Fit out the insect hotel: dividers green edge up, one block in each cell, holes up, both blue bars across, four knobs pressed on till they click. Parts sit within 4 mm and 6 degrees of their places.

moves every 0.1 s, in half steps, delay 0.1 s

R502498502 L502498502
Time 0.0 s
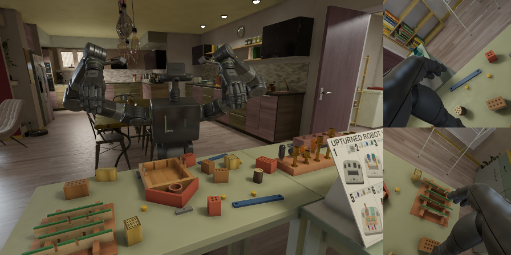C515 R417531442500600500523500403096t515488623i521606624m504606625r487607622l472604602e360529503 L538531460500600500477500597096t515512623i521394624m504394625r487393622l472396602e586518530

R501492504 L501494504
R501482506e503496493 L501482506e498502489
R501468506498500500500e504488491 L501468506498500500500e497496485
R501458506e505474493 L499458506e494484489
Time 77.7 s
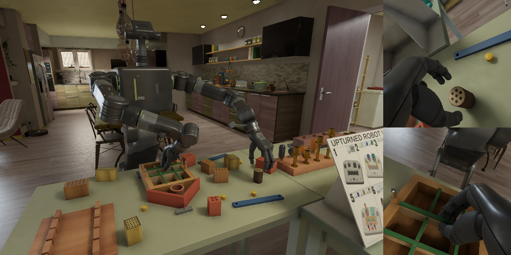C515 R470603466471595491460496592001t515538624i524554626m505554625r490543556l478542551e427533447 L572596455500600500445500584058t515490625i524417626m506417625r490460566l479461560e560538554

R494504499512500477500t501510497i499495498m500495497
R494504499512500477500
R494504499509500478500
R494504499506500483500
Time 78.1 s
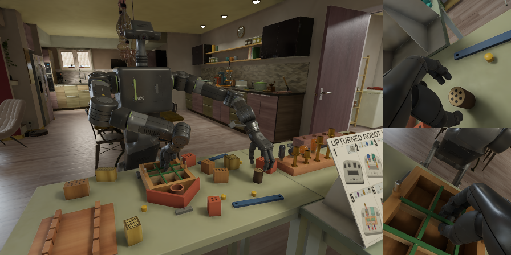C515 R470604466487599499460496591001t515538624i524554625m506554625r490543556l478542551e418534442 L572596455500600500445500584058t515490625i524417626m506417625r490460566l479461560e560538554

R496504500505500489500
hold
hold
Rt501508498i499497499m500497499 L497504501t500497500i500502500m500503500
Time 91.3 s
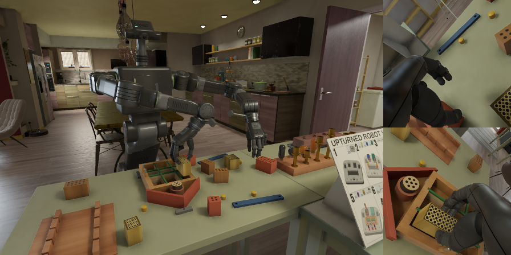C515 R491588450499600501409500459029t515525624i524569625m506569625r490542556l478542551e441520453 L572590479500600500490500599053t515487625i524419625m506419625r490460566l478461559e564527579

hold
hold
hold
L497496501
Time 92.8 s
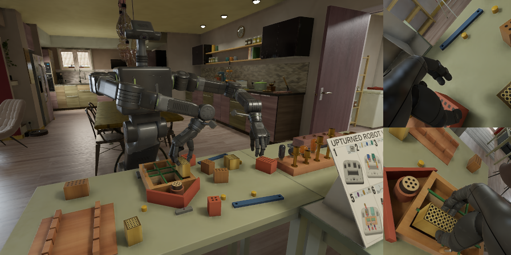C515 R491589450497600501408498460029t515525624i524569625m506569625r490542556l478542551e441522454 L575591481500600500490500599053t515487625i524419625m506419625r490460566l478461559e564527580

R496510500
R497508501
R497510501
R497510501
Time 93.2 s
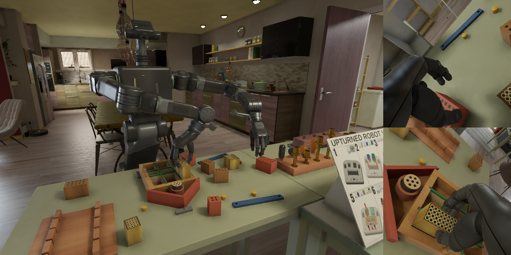C515 R491591450498600501408498461029t515525624i524569625m506569625r490542556l478542551e441524455 L575590481500600500490500599053t515487625i524419625m506419625r490460566l478461559e564526580

R497508501
R497508501
R496510503
R496510503
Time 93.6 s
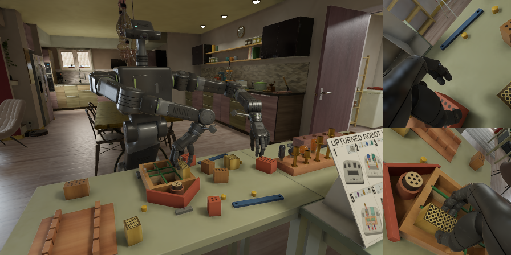C515 R491593450498600500408498461029t515525624i524569625m506569625r490542556l478542551e441526455 L575591481500600500490500599053t515487625i524419625m506419625r490460566l478461559e564526580

R497510501
R498508499
R497508501
R497508501e502518505
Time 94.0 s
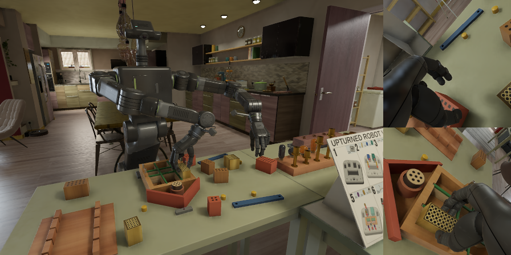C515 R491596450498600500408498461029t515525624i524569625m506569625r490542556l478542551e441527456 L575590481500600500490500599053t515487625i524419625m506419625r490460566l478461559e564526580

R497510501e499524506
R496510500
R497508501
R497506501
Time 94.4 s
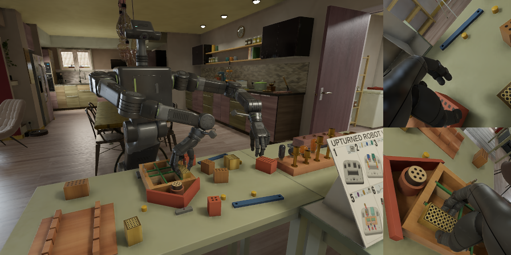C515 R491598450498600501408498461029t515525624i524569625m506569625r490542556l478542551e441531456 L575590481500600500490500599053t515487625i524419625m506419625r490460566l478461559e564526580

hold
hold
hold
R497500501t500507499i500496500m500496499
Rt501500500i500499500m500499500
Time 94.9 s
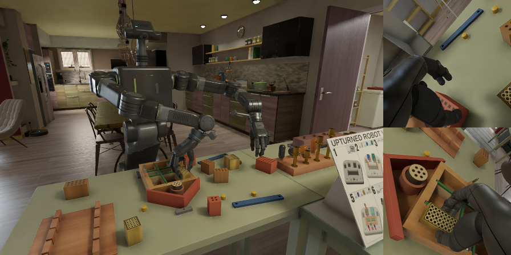C515 R491599450498600500408498461029t515525624i524569625m506569625r490542556l478542551e441531457 L575590481500600500490500599053t515487625i524419625m506419625r490460566l478461559e564526580

Rt500499500i500501500m500501500
Rt500499500i500502500m500502500 L496496500
R497498501t500498500i500502500m500502500 L489494495
R497494501t500497500i500503500m500503500 L477492488
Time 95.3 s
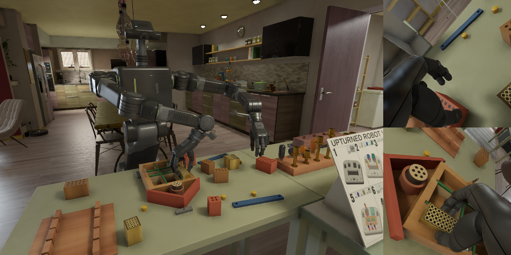C515 R491600450498600500408498461033t515523625i524571626m506571626r490542556l478542551e441531457 L575590481500600500490500599053t515487625i524419625m506419625r490460566l478461559e564526580

R497484501t500490500i500508500m500508500r500500503l500499501 L448488474
R494472499500498500500t500487500i500512500m500513500r500499504l501498505 L422486459
R485448495500492500500t500487500i500513500m500513500r500498508l500499504 L405490448
R469426486500480500500m500508500l500499503 L398494444
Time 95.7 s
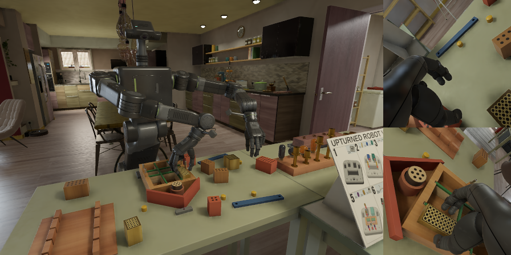C515 R491597450498600500408498460049t515514625i524579626m506579626r490542559l478540553e441530456 L566589475500600500490500599053t515487625i524419625m506419625r490460566l478461559e564528577

R444416474500460500500r500499505l500500502e437416439 L398502444
R418422463500440500500e413392432 L401510448e491524433
R400446454500428500500l500500502e384402433 L404522450
R390470451502422501500 L410530452
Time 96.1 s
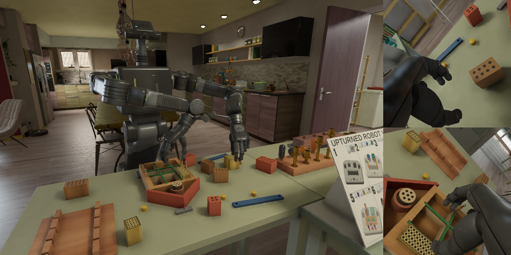C515 R481582445498600499422498437066t515507625i524587626m506587626r490540565l478540557e428514444 L546590464500600500490500599053t515487625i524419625m506419625r490460566l478461559e563533564

R388490450502422501500l500500502 L434530467
R388496450502420501500 L461522480
R397496455500424500500l501500501 L486510493
R405496461500430500500
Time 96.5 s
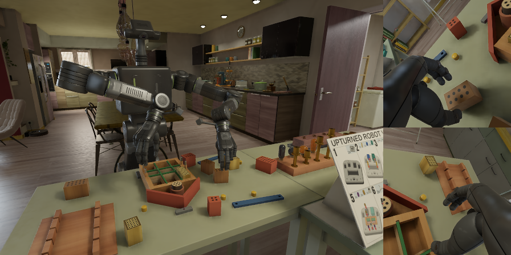C515 R458578433499600499468499405066t515506625i524587626m506587626r490540566l478540559e397502434 L532596456500600500490500599053t515487625i524419625m506419625r490460566l478461559e559539553

R429498471500448500500
R459498484502470501500 L499496502
R484498492500486500500
R496498498500496500500
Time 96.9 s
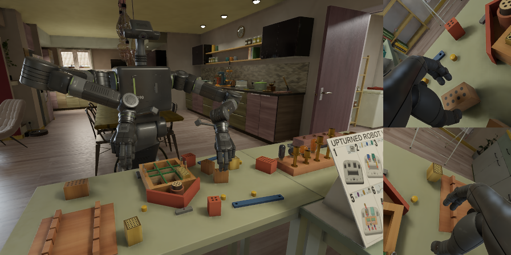C515 R443578427499600500506500400066t515506625i524587626m506587626r490540566l479540559e371500435 L531596456500600500490500599053t515487625i524419625m506419625r490460566l478461559e559539553

hold
hold
hold
hold
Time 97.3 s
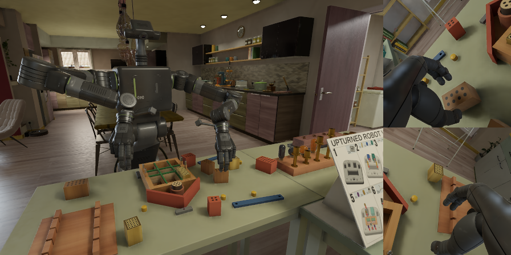C515 R443578427499600500508500400066t515506625i524587626m506587626r490540566l479540559e369500435 L532596456500600500490500599053t515487625i524419625m506419625r490460566l478461559e559539553

L497498501
R501498503 L497498501
hold
hold
hold
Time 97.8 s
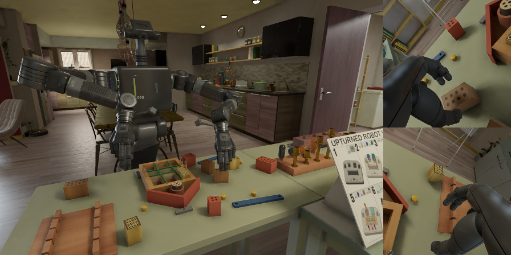C515 R443578427499600500508500400066t515506625i524587626m506587626r490540566l479540559e370500435 L531596456500600500490500599053t515487625i524419625m506419625r490460566l478461559e559539553

L497504501t500494500i500505500m500505500
L499512502
L499520502i500505500m500505500
L499524502t499496500i500505500m500505500
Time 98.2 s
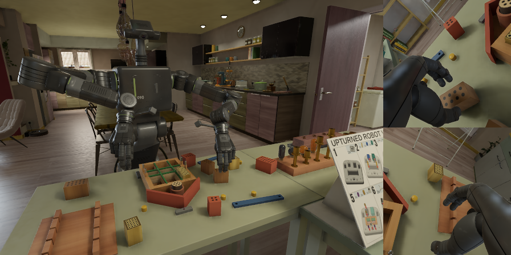C515 R443578427499600500508500400066t515506625i524587626m506587626r490540566l479540559e370500435 L531598456500600500490500599044t516482625i524423626m506423625r490460566l478461559e559540553

L498522504t499496500i500506500m500505500
L499516502t500496500i500506500m500505500
Lt500496500i500506500m500505500
L499502502t500495500i500506500m500505500
